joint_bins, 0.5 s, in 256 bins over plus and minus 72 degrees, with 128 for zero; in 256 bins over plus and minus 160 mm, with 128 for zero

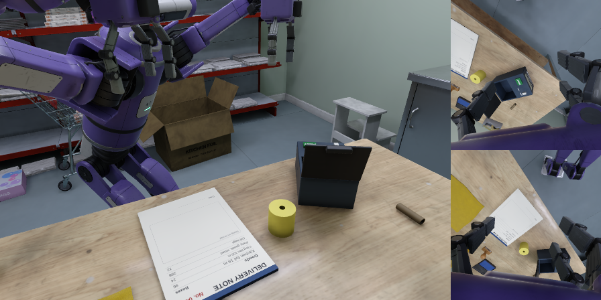R joints 90 120 -16 121 -45 112 -129, 339 -318 1210, 0 0 -100, 7 100 0, 110. L joints 146 68 -81 102 -58 92 -109, 525 48 1178, 3 -14 -99, -4 99 -14, 114. Torso joints 371. Camera 711 -760 1346, -36 80 -48, 92 38 -5

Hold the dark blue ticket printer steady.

126 139 102 126 115 109 112 204 117 134 129 128 124 113 122 194 126
